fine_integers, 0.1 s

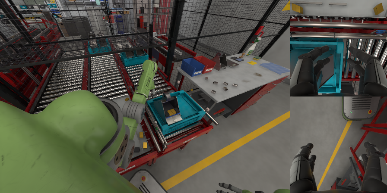R 354 -292 98, 0 0 -100, 0 100 0, 126, tips 18 -74 147, 18 74 147, -18 74 147, -18 -74 147. L 523 416 211, 1 0 -100, 42 91 1, 49, tips 18 33 147, 18 -32 147, -18 -32 146, -18 32 147. Base. Head 43 46. Camera 91 56 771, 51 48 -72, 68 -73 0
35403,-29164,9757,0,-31399,-8,12610,1842,-7384,14667,1842,7365,14673,-1842,7365,14673,-1842,-7365,14673,52287,41617,21123,6808,30578,82,4899,1841,3259,14652,1842,-3240,14696,-1842,-3192,14649,-1842,3200,14690,0,0,0,7503,7990

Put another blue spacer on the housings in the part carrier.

35423,-29150,9757,0,-31403,-6,12610,1842,-7381,14669,1842,7362,14675,-1842,7362,14675,-1842,-7362,14675,51351,41844,19586,6817,30698,-1,4920,1841,3331,14648,1842,-3179,14692,-1842,-3236,14690,-1842,3163,14651,4,12,2,7501,7990
